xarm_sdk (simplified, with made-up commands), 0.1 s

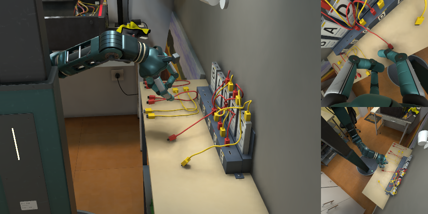R -10 -432 146, 2 -48 -88, -35 82 -45, 20, tips 0 15 120, 16 9 152, -19 11 152. Base. Camera -1080 -285 688, 87 -9 -48, -11 -99 0
arm.set_servo_cartesian([-10.4, -432.4, 146.2, -152.7, -8.5, -161.3])
arm.set_gripper_position(118)
arm.move_thumb(0.0, 15.0, 119.5)
arm.move_index(15.9, 9.2, 152.0)
arm.move_middle(-19.3, 11.2, 152.2)
base.move(0.0, 0.0, 0.0)

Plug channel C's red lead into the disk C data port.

arm.set_servo_cartesian([-11.1, -432.7, 146.2, -152.7, -8.4, -161.2])
arm.set_gripper_position(117)
arm.move_thumb(0.0, 15.2, 119.3)
arm.move_index(15.6, 9.5, 151.4)
arm.move_middle(-19.2, 11.1, 152.2)
base.move(-30.4, 0.0, 0.0)
